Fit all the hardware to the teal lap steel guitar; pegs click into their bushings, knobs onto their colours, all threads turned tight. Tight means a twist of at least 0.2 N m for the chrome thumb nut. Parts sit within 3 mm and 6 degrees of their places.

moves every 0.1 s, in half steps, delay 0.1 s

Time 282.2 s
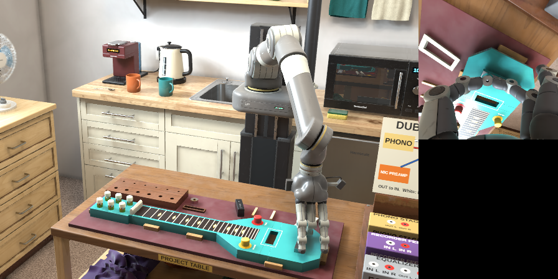C520 R574683565500600500483500401017t500477658i530606671m500518660r470606670e563566647

R498504496500608500500
R498504496500608500500
R500504496500608500500
R500504496500608500500
R500504496500608500500
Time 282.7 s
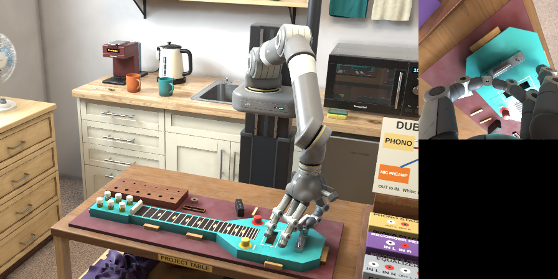C520 R574683565500600500411500455017t500477658i530606671m500518660r470606670e570566648

R500504496500608500500
R501504497500610500500
R500504496501608502500
R500504496501608502500
R500504496500608500500
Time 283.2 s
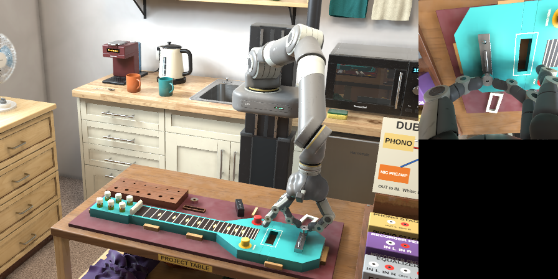C520 R574683565500600500423500563017t500477658i530606671m500518660r470606670e581568649

R500504496500608500500
R500504496500608500500
R502504495500608500500
R502504495500606500500
R500504496500576500500
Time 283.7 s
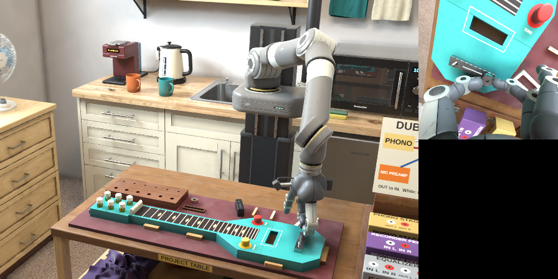C520 R574683565500600500516500599017t500478658i530606671m500518660r470606670e590573650

R500504496500532500500m500496499
hold
hold
R499504494500494500500t500502499m500497499
R499504494500486500500t500501500m500499500
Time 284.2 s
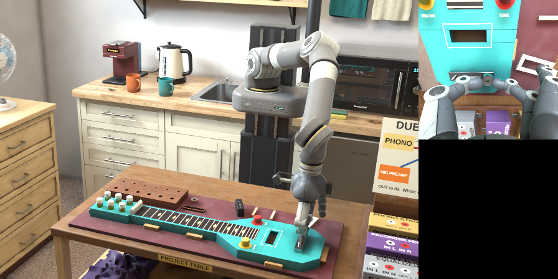C520 R574683565500600500539500592017t500478658i530606671m500518660r470606670e591574650

R499504494500466500500t500499500m500501500
R497504495500444500500t500497500m500503500
R497504495501418502500
R498504496501398502500
R498504496500392500500
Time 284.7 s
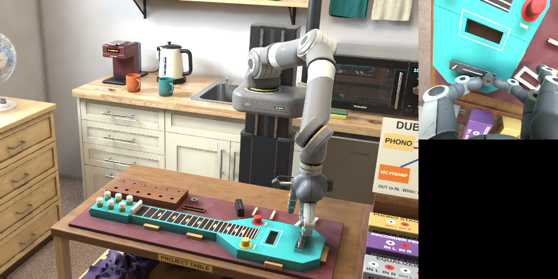C520 R574683565500600500497500600022t500476658i530606671m500521660r470606670e588572650

R498504496502390499500i500503498m500501500r500503498
R498504496502390499500i500511493r500511493
R500504496500390500500i500513491r500513491
R500502496500390500500t500501500i500512491r500512491
R500502496502390499500i500509493r500509493
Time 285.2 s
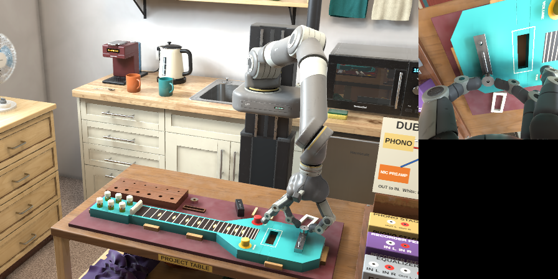C520 R574683565499600500407500537024t500475658i530616664m500522660r470616664e577567648

R497504495502390499500i500506495r500506495
R498504496500390500500i500504497r500504497
R500502496499392498500i500502498
R500502496502392499500r500501499
R497504495502390499500
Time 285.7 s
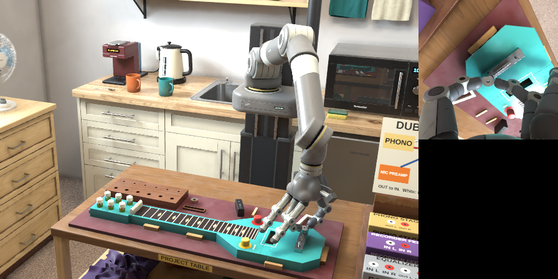C520 R574683565500600500422500437023t500476658i530624657m500522660r470625657e568566647

R500504496500390500500
R501502497500392500500
R501502497500394500500
R498504496500396500500
R498504496502396499500
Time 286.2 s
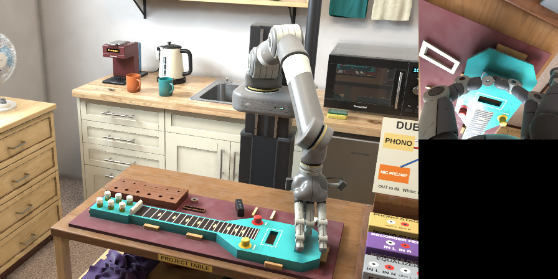C520 R574683565500600500515500401023t500476658i530624657m500522660r470624657e560566647

R500504496502394499500
R500504496500394500500
R499504498500396500500
R499504498500396500500
R498504496500396500500
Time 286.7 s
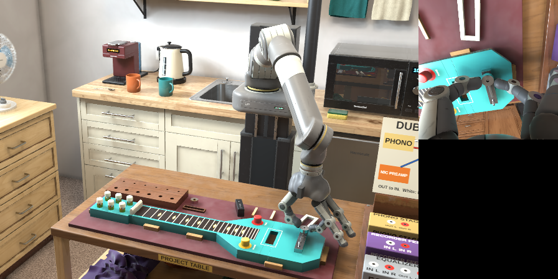C520 R574683565500600500592500460023t500476658i530624657m500522660r470624657e553568646

R500504496500396500500
R500504496500398500500
R500502496500400500500
R498502496500402500500e471488508
R498504496501406502500e459498508
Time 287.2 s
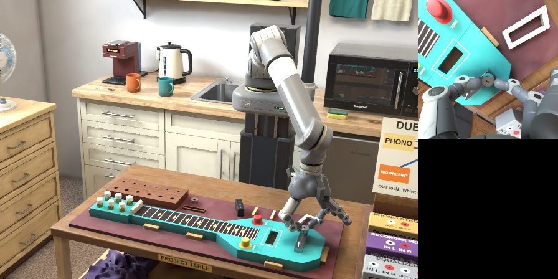C520 R574683565500600500584500555023t500476658i530624657m500522660r470624657e547570646

R500504496500438500500
R499502494500478500500
hold
hold
hold
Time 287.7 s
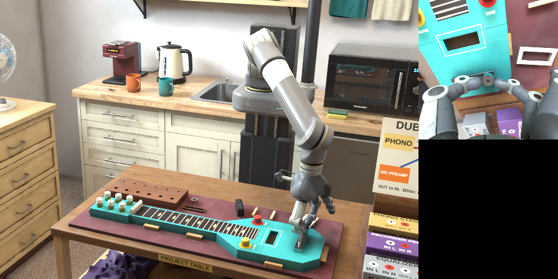C520 R574683565500600500558501582023t500476658i530624657m500522660r470624657e544572646

hold
R500504496500504500500t500505500m500495500
R500504496500510500500
R498504496502528499500m500495500
R498504496502550499500t500500499m500498498
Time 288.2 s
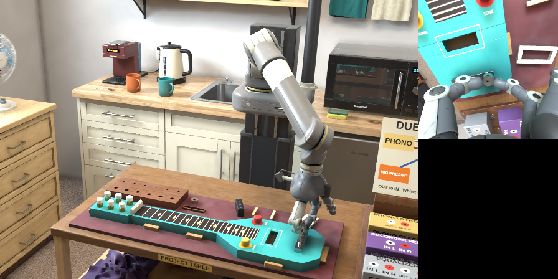C520 R574683565500600500563500578019t500478658i530624657m500520661r470624657e544572646

R501506497500574500500t500501498i500497503m500495497r500495504e530462510
R500506496500592500500i500494505r500493506e544456511
R500502496500600500500i500493506r500492506
R499504494500604500500t500503499i500492506r500492506
R497504495500606500500i500492506m500497499r500492506
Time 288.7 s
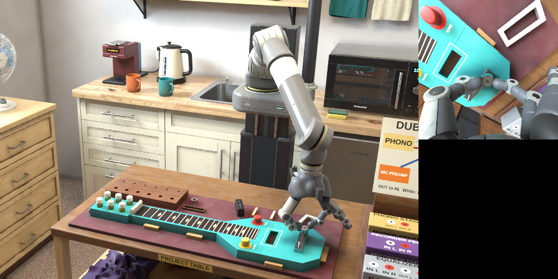C520 R574683565500600500598500518019t500477658i530620661m500519660r470619662e551569646

R497504495500606500500i500492506r500494505
R498504496500606500500i500493505r500493504
R498504496500604500500i500493504r500494504
R500504496500604500500
R500504496500606500500
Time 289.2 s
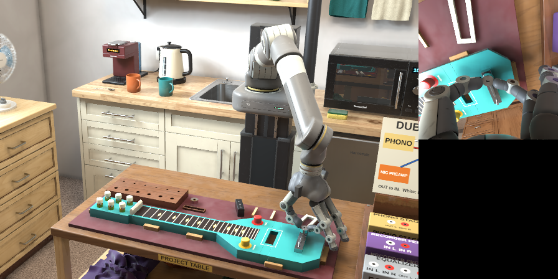C520 R574683565500600500560500420019t500477658i530607670m500520660r470607670e559567647

R500504496500606500500
R500504496502608499500
R498504496500610500500
R498504496500610500500
R498504496500610500500
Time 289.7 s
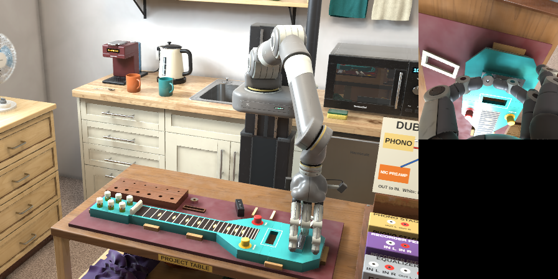C520 R574683565500600500461500408019t500477658i530606670m500520660r470606671e567566647

R500504496500610500500
R500504496500610500500
R500504496500610500500
R498504496500610500500
R499504498500610500500
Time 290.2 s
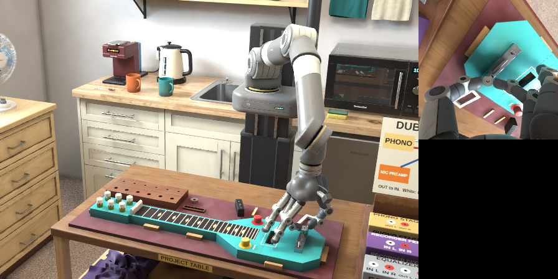C520 R574683565500600500401500489019t500477658i530606670m500520660r470606671e576567648

R501504497500610500500
R500504496500610500500
R500504496500610500500i500500501r500499500
R500504496500610500500
R500504496502610499500t500502498
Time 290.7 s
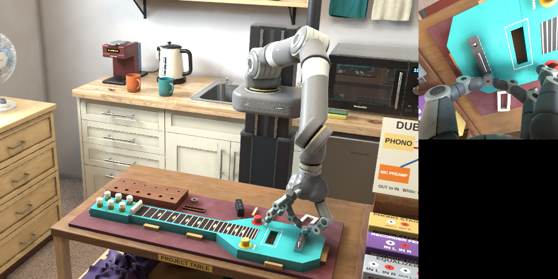C520 R574683565500600499434501575018t500478658i530606670m500519660r470606671e583570649

R500504496502610499500m500496499
R500504496501610502500
R500504496501600502500t500502499i500500499
R500504496500558500500
R500504496500520500500
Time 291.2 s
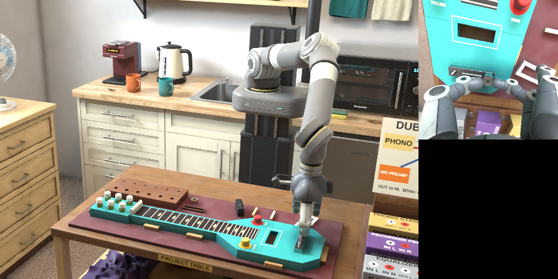C520 R574683565500600500536500593018t500478657i530605671m500519660r470605671e592575650

hold
hold
R500504496500494500500t500502499i500500501m500497499
R500504496500486500500t500501500i500500501m500499500
R500504496500468500500t500499500i500499500m500501500
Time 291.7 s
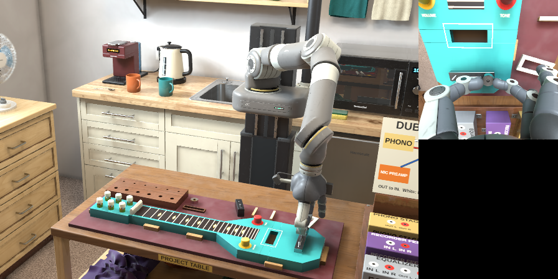C520 R574683565500600500536500593018t500478657i530606670m500519660r470605671e592575650

R500504496500444500500t500497500i500499500m500503500
R498504496500418500500
R498504496500398500500t500498500
R497502495500390500500i500508495r500507496
R498504496500390500500i500513492r500512492
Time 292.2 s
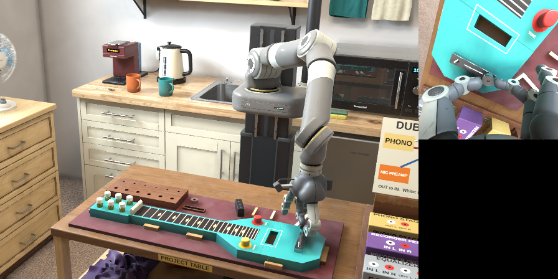C520 R574683565500600500477500597023t500476657i530605671m500522660r470605671e588572650

R498502496500390500500i500515490r500513491
R498502496500390500500i500511492r500512491
R499502494500390500500i500506494r500509493
R500504496502390499500
R500504496502392499500i500503497
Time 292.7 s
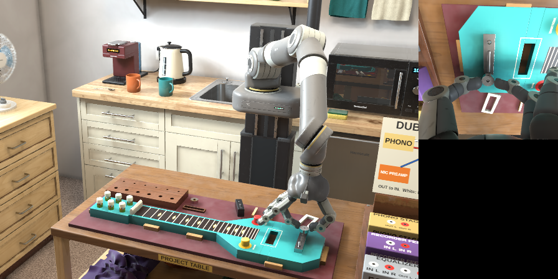C520 R574683565500600500401500516023t500475657i530621660m500522660r470622659e577568648

R500504496500392500500i500503497
R498504496500390500500i500503497r500501499
R498504496502390499500i500503497
R499502494502390499500i500503497
R500502496500392500500i500503497
